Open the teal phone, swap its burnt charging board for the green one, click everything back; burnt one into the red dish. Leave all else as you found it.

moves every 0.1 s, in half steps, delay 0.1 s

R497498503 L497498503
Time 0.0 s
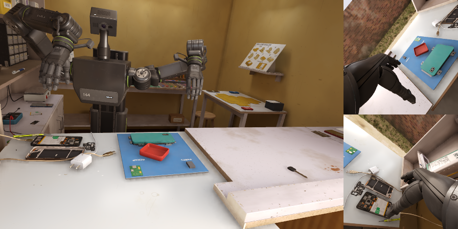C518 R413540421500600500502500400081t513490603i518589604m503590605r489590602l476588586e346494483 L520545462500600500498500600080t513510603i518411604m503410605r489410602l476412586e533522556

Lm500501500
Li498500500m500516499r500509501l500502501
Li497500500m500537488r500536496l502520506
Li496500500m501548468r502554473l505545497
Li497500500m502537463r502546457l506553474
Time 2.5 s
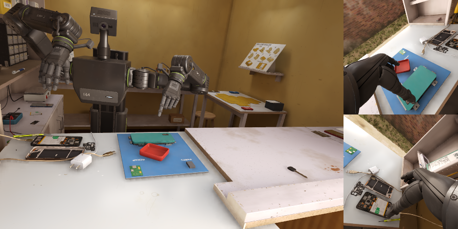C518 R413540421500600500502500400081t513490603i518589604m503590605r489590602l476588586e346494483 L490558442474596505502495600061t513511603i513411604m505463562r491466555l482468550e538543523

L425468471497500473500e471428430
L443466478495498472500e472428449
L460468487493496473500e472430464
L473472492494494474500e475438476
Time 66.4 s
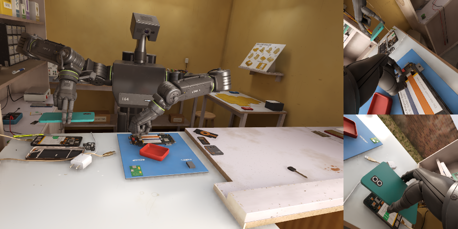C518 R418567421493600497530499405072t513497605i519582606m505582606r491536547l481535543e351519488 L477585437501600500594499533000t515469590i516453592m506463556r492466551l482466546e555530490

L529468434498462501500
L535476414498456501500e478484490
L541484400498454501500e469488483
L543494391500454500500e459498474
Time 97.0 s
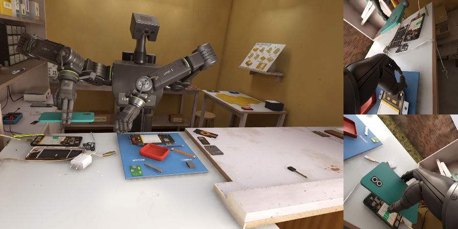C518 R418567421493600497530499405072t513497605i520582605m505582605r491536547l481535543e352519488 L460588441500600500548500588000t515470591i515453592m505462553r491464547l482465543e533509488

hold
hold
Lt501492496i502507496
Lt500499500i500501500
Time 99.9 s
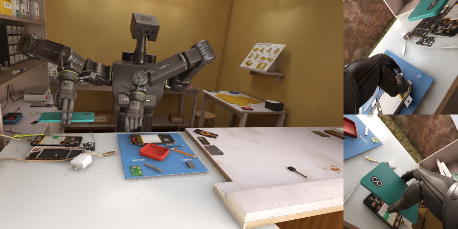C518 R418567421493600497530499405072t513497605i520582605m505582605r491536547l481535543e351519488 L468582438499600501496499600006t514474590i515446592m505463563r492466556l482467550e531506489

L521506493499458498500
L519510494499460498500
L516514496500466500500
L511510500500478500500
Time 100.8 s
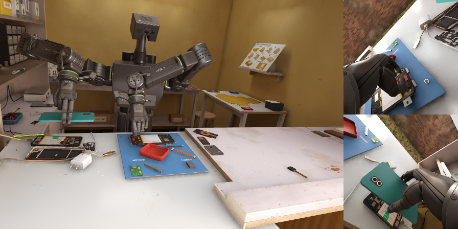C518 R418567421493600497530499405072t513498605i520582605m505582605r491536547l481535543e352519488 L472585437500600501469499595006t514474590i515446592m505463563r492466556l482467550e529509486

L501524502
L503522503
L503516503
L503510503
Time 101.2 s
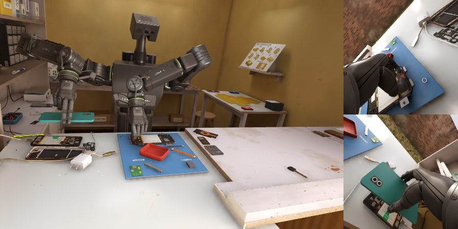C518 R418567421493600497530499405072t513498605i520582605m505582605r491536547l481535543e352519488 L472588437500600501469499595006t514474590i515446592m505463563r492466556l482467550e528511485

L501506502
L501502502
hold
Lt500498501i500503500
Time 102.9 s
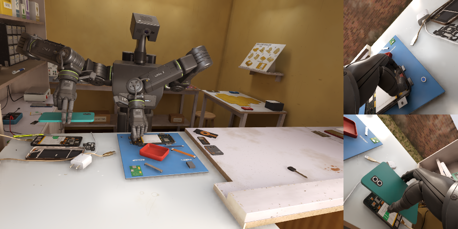C518 R418567421493600497530499405072t513498605i519582605m505582605r491536547l481535543e352519488 L472589437500600501469499595003t514472591i515450592m505463556r492467551l482466546e528512485

Lm500500498r500500498
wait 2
L502498504m500499499r500499499l500499499
L502496504
Rt501535498m501483499
L501494502
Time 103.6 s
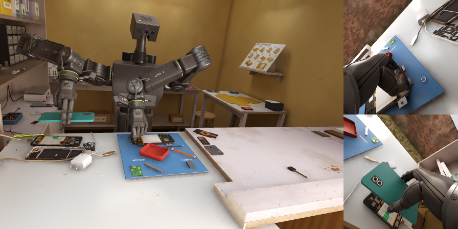C518 R418567421493600497530499405072t513498605i519582605m505582605r491536547l481535543e351519488 L472589437500600501469499595004t515472591i515450592m505462553r492466548l482466543e528512485

Lr500499499l500499499
L501494502
hold
L501492502
hold
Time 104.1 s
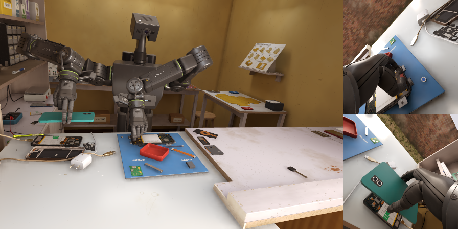C518 R418567421493600497530499405072t513498605i519582605m505582605r491536547l481535543e351519488 L472589437500600501469499595004t514472591i515450593m505462553r492465547l482465542e528512485

hold
hold
L503498503
L503498503
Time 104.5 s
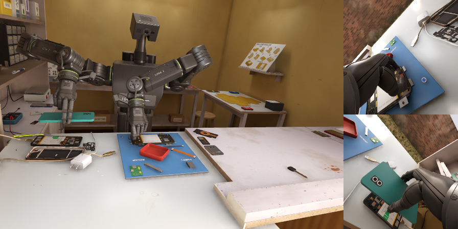C518 R418567421493600497530499405072t513498605i519582605m505582605r491536547l481535543e351519488 L472588437500600501469499595004t515473591i515450592m505462553r492465547l482465542e528511485

L503496503
hold
hold
L501496502
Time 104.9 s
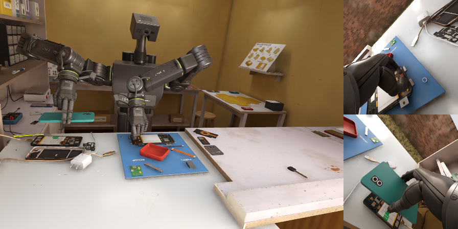C518 R418567421493600497530499405072t513498605i519582605m505582605r491536547l481535543e352519488 L472588437500600501469499595004t515473591i515450592m505462553r492465547l482465542e529511485

L501496502
Rt500535498 L501492502
L502490504
hold
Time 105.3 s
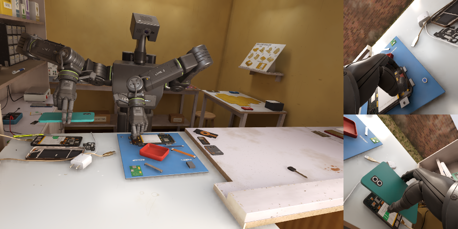C518 R418567421493600497530499405072t513498605i519582605m505582605r491536547l481535543e352519488 L472587437500600501469499595004t515473591i515450592m505462553r492465547l482465542e529511486

hold
hold
L503498501
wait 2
L493482499
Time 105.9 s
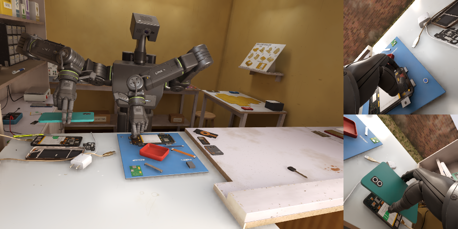C518 R418567421493600497530499405072t512498605i519582605m506583605r491536547l481535543e352519488 L472586437500600501469499595004t515473591i515450592m505462553r492465547l482465542e529510486

L482470494
L471486488498502501500e472496495
L466514486498504501500
L471534488
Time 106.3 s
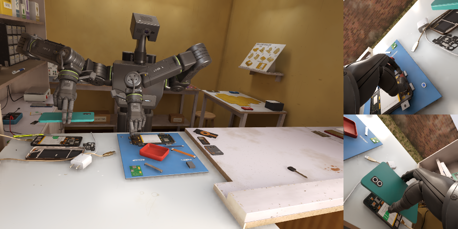C518 R418567421493600497530499405072t512498605i519582605m506583605r491536547l481535543e352519488 L469584435500600500470500595004t515473591i515450592m505462553r492465547l482465542e527510486

L484536494
Rt502535498i500483501 L495528498
L501518502
hold
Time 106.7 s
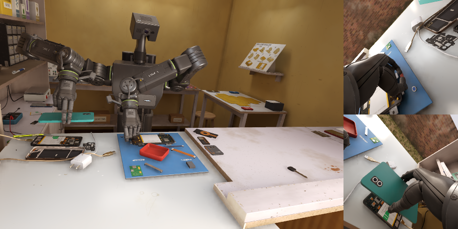C518 R418567421493600497530499405072t512498605i520582605m506583605r491536547l481535543e352519488 L466590433500600500471500596004t515473591i515450592m505462553r492465547l482465542e523513483

Lt502485491i503513492r500499500
Lt501495498i501505498
Rt503535498 Lt500501500i500499500r500501500
Lt500502500r500501500
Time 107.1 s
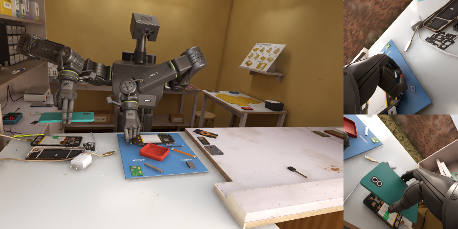C518 R418567421493600497530499405072t512498605i520582605m506583605r491536547l481535543e352519488 L466590434500600500471500596004t514473591i515450593m505462553r492464547l482465542e523513483

Lt500502500i500497500
Lt500504500i500496500m500500501r500500501l500500501
Lt500503500i499496500m500501504r500502502l501502502
Lt500501499i499497499m500500505r500501505l500501503
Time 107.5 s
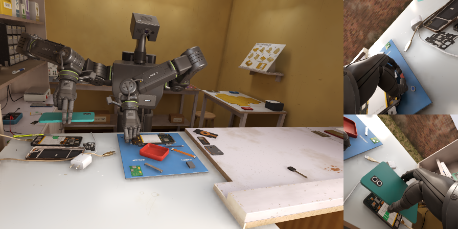C518 R418567421493600497530499405072t513498605i520582605m506582605r491536547l481535543e352519488 L466590434500600500471500596009t514476591i515447592m505462554r492466548l482465543e523513483

Lm500500505l501502505
Lm500500505r500500503
Lm500501504r500500502l500500503
Lm500501503r500500502l500500502
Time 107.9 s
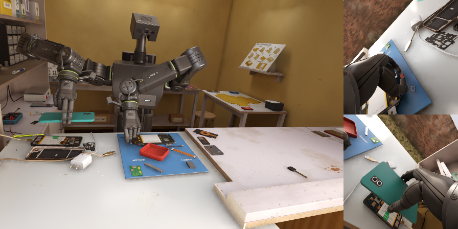C518 R418567421493600497530499405072t513498605i520582605m506582605r491536547l481535543e352519488 L466590434500600500471500596009t514476590i514445592m505463561r492467553l482467548e523513483

hold
Lr500500502
Ll500500501
L501496502
L501490502
Rt503535498i498483501m499482499 L503480503
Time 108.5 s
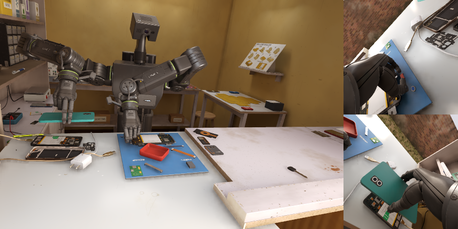C518 R418567421493600497530499405072t513498605i520582605m506582605r491536547l481535543e352519488 L465590434500600500471500596009t514476590i514445592m505464562r492467555l482467550e523513483

L506466504
L517460510500498500500t500497500i500503500
L531460517t501495498i501505498
L537476521500496500500t500499500i500502500
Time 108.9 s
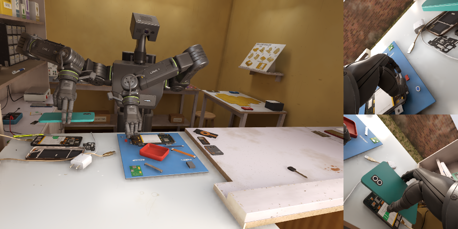C518 R418567421493600497530499405072t514498605i519582605m505582605r491536547l481535543e352519488 L468584435500600500470500595006t515474590i515447591m505464562r492467555l482467550e526510485

L534500518t500499499i500503499e522490510
Rt500534498 L523514512t501493497i502508496m500500498r500499498l500500499
Lt500499501i500501501m500500501r500500501l501500500
Lt501496499i501505499m500500499r499500500l500500499
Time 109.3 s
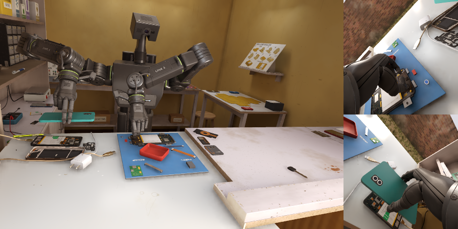C518 R418567421493600497530499405072t514498605i519582605m505582605r491536547l481535543e351519488 L472585437500600500469500595000t515469588i516453589m506464561r492466554l482467549e529509486

Lt500503503i499496503m500500502r500500501l500500501
Lt499502501m500500501
hold
L503500503
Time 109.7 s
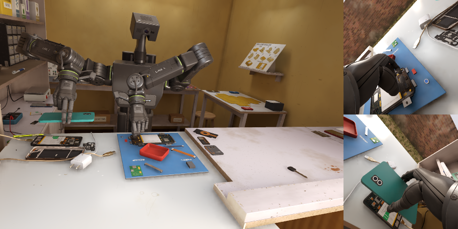C518 R418567421493600497530499405072t514498605i519582605m505582605r491536547l481535543e351519488 L472585437500600500469500595002t515471590i515450592m506464563r492466555l482467550e529509486

Rt499534498 L502510504
L502518504
L501522502
L501520502
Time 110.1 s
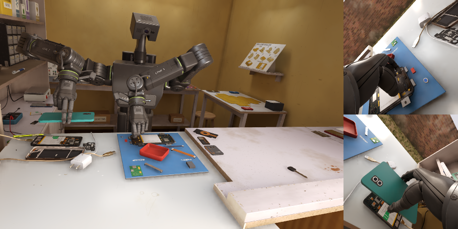C518 R418567421493600497530499405072t512498605i519582605m505582605r491536547l481535543e351519488 L472588437500600500469500595003t514472590i515449592m506464563r492466555l482467550e528510485

L501516502
L503512503
hold
hold
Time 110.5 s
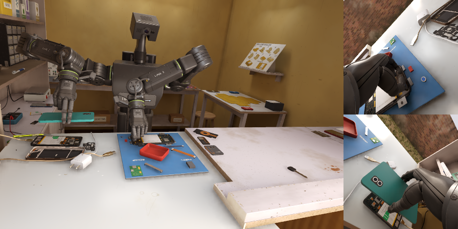C518 R418567421493600497530499405072t512498605i519582605m505582605r491536547l481535543e351519488 L472590437500600500469500595002t514472590i515449592m506464563r492466555l482467550e528511485

Lt500500501
L503502501t500495501i500505500
hold
Lt500496501i500505500
Lt500501500i500501500
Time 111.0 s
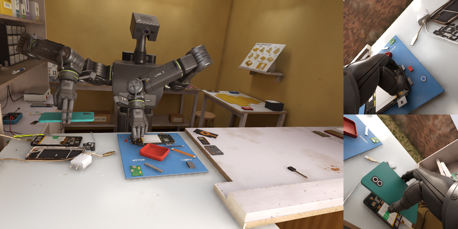C518 R418567421493600497530499405072t512498605i519582605m505582605r491536547l481535543e352519488 L472590437500600500469500595000t514469591i515452592m506464563r492466555l482467550e528511485

Lt501492495i502509494m500500499r500500499l500500499
Lt503483488i504517487m500500497r500500497l500500498
Lt504477483i505521482l501500498
Lm500500497l501500498
Lm500500497r500500498l501499498
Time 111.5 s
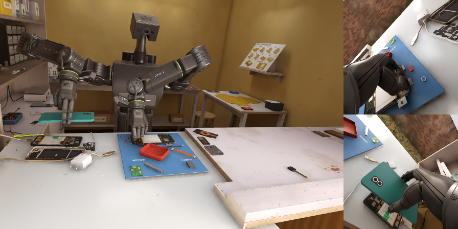C518 R418567421493600497530499405072t512498605i519582605m505582605r491536547l481535543e352519488 L472590437500600500469500595000t515470590i516453592m506464560r492466553l482467548e528512485

Lt504477483i505522482r500500498
Lm500500497r500500498l500500498
hold
L501500502m500500497r499500498l500500498
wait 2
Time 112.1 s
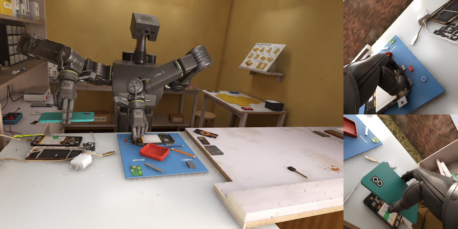C518 R418567421493600497530499405072t512498605i519582605m505582605r491536547l481535543e352519488 L472590437500600500469500595000t515469591i516453592m506464554r491466549l482466545e528511485

Lm500499498r500499498l500499498
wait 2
L501498502
L501494502
L501486502r500499500
L501480502t503480486i504519485r500499499
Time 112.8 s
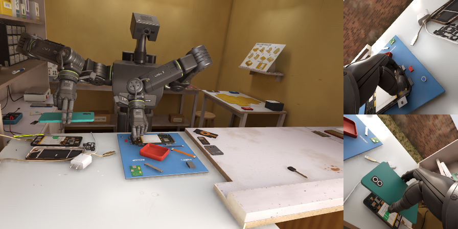C518 R418567421493600497530499405072t512498605i519582605m505582605r491536547l481535543e351519488 L472589437500600500469500595000t515469591i516453593m506463553r492465547l482465543e528511485

L502478504i504518485
Lt503481486i504518486r500499499
Lt502485490i503514490m500499499l500499499
Lt502488492i502511492
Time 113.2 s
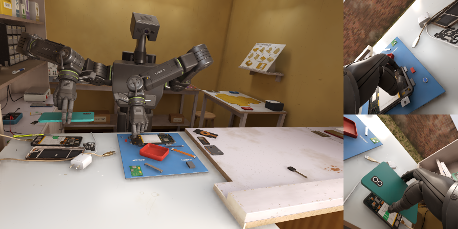C518 R418567421493600497530499405072t512498605i519582605m505582605r491536547l481535543e351519488 L472587437500600500469500595000t514470591i516453593m506462553r492464546l482465543e529510486

hold
hold
L507484495500496500500
L515470485500492500500
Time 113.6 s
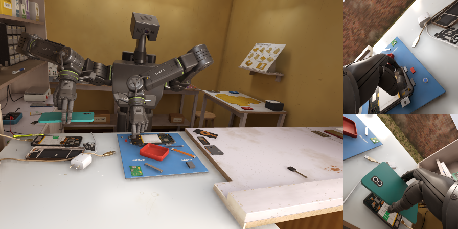C518 R418567421493600497530499405072t512498605i519582605m505582605r491536547l481535543e351519488 L472586437500600500469500595000t514469590i516453592m506462552r492464546l482464542e529510486

L535460464500484500500
L551464446500476500500e507496506
L564472430500470500500
L569484421500470500500
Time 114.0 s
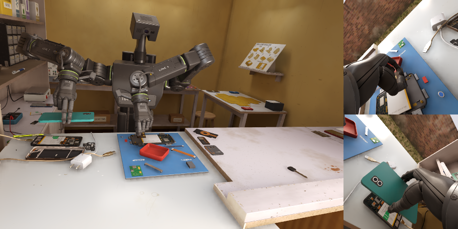C518 R418567421493600497530499405072t512498605i519582605m505582605r491536547l481535543e351519488 L478581430500600500460500591000t514469590i516453592m506462552r492464546l482464542e530509487

Rt502534499m500482500 L569496421498470501500t502487493i501512492m500501501l500501501
L565508427497470499500t503485491i502514490
L553518445497474499500t503483489i503516488
L538524462499480498500t503481487i503518486
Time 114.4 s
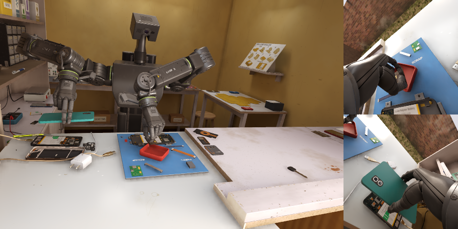C518 R418567421493600497530499405072t512497605i519582605m505582606r491536547l481535543e351519488 L490581416500600500443499582000t514469591i516453592m506463553r492464546l481465543e531514484

L522520480t504478485i504520484
L510510492497494499500t503482488i504517488m500499499l500499499
Lt503486492i503513492
Lt502488493i502511493
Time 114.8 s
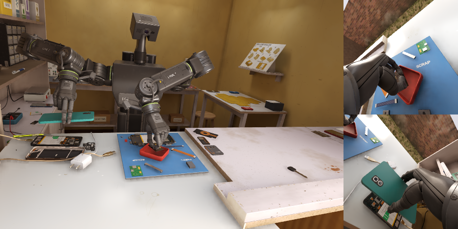C518 R418567421493600497530499405072t512497605i519582605m505582606r491536547l481535543e351519488 L492584413500600500438500579000t514470591i515453593m506462552r492464546l481464542e530516483

L502500504500500500500
hold
L503506503
L503516501e494506496
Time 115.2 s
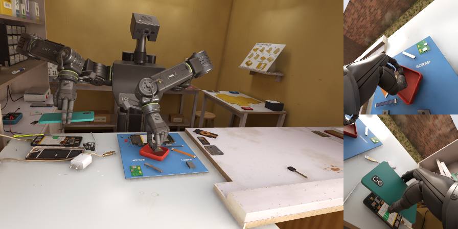C518 R418567421493600497530499405072t512497605i519582605m505582606r491536547l481535543e351519488 L492584413500600500438500579000t515469591i517453593m506462552r492464546l481464542e530516483

L503524501e493508494
L501524502
L501520502
L501514502
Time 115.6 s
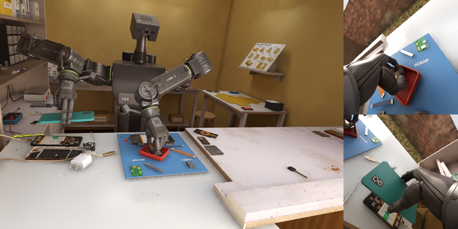C518 R418567421493600497530499405072t512497605i519582605m505582606r491536547l481535543e351519488 L492588413500600500438500579000t515469591i517453593m506462552r492464546l481464542e529518482

L501510502
hold
Lt501494497i500506496
Lt500499500i500500501
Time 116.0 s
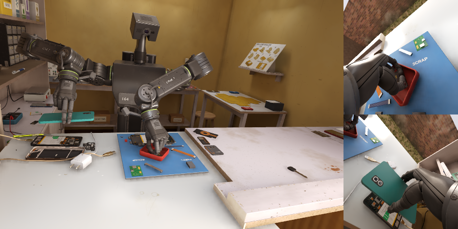C518 R418567421493600497530499405072t512497605i519582605m505582606r491536547l481535543e351519488 L492589413500600500438500579000t515469591i517453592m506462552r492464546l481464542e529518482

Lt500501500i500499500
Lt500502500i500498500
Lt500503500i500497500
Lt500504500i500495500m500500501
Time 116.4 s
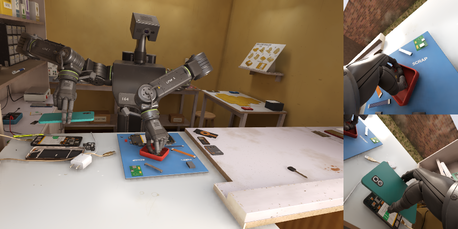C518 R418567421493600497530499405072t512497605i519582605m505582606r491536547l481535543e351519488 L492589413500600500438500579001t515471591i517452592m506462552r492464546l481464542e529518482

Lt500503500
Li500496500
hold
hold
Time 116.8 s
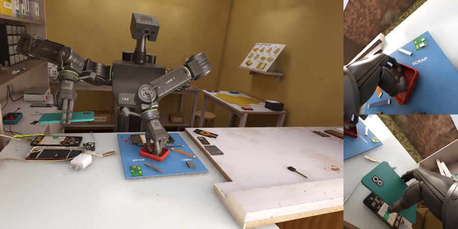C518 R418567421493600497530499405072t512497605i519582605m505582606r491536547l481535543e351519488 L492589413500600500438500579006t515474591i517447592m506462553r492464546l481464542e529518482

hold
L503492503t500499500
L503486503i500501500
L502476504m500501502r500501501l500501502
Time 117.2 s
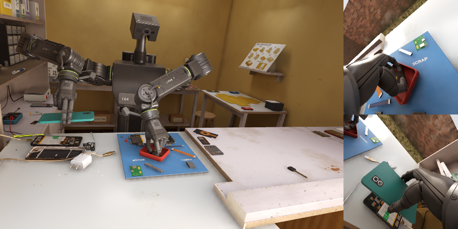C518 R418567421493600497530499405072t512497605i519582605m505582606r491536547l481535543e351519488 L492589413500600500438500579006t515473591i517447592m506462553r492464546l481464542e529518482

L500470500i499501500m500501504r500501503
Ri500482502m499483499 L495468487500508500500m500500505r500502506l501501503
L485470469500516500500i498500500m500500505l501501504
L473478446500526500500i498500499m500500505l501501503
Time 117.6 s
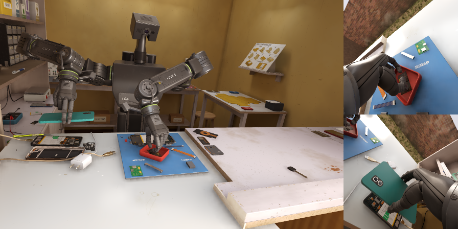C518 R418567421493600497530499405072t512497605i520582605m505582606r491536547l481535543e351519488 L491584410500600500441500581005t515473591i516448592m506462558r492466551l482466545e529517482

L463488427500532500500m500501504r500500502l501501504
L459498418498536501500r500500502l500501502
L460508419498534501500l500501502
L468516435498530501500m500500501r500500502e451550477
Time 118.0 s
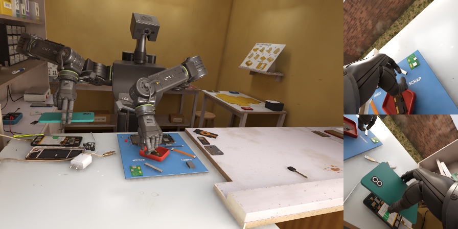C518 R418567421493600497530499405072t512497605i520582605m505582606r491536547l481535543e351519488 L485583397500600501458499591004t515473591i515448592m506463562r492466554l482467549e521524478

L479522455498524501500l500500501e463542483
L488518477498516501500
L496510491
hold
